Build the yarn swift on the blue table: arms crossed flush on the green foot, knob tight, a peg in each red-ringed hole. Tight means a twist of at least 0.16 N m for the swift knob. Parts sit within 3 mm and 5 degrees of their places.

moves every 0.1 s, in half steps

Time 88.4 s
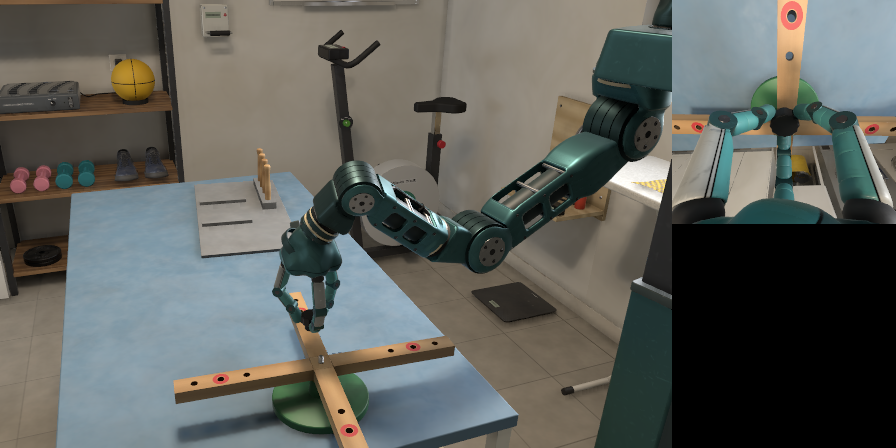C523 R493635463500600500598500481028t500479652i519511652m479512652e562609486

R498498504500500500500 B500500522
hold
R498500504
hold
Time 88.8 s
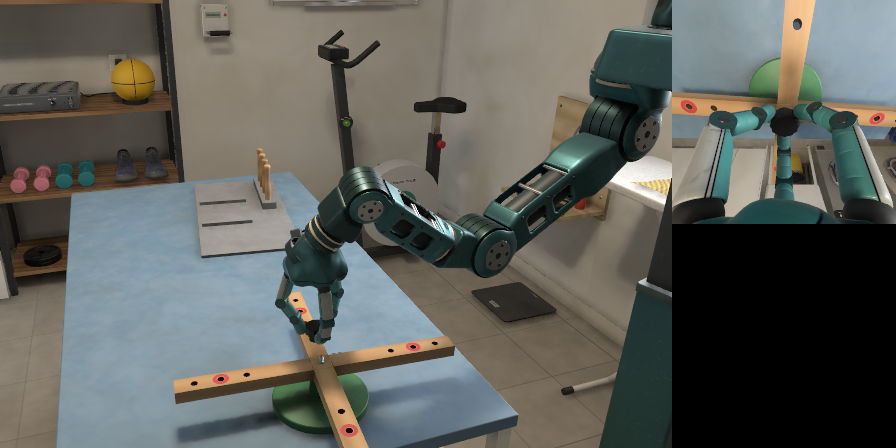C523 R495634458500600500599500485028t500479652i519511652m479512652e563609483

hold
hold
hold
R503500497500496500500
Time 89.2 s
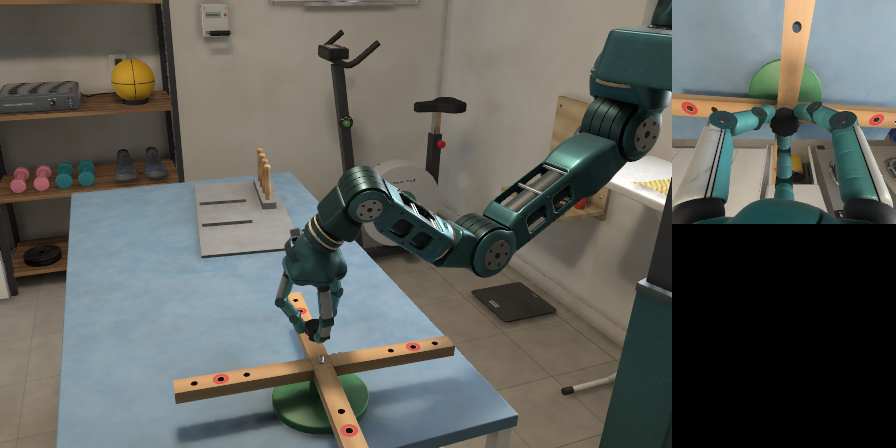C523 R495634458500600500599500485028t500479652i519511652m479512652e563609483

R504500493500492500500
R509500489500484500500
R510498485500476500500
R512498481500470500500
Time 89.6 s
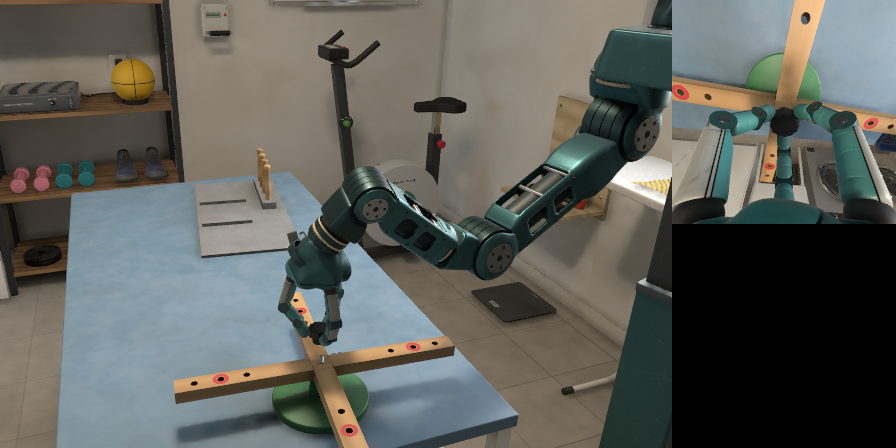C523 R496634455500600500600500499028t500479652i519511652m479512652e564610483

R515498478500468500500
R515500478500470500500
R513502482499472499500
R510506488499478499500
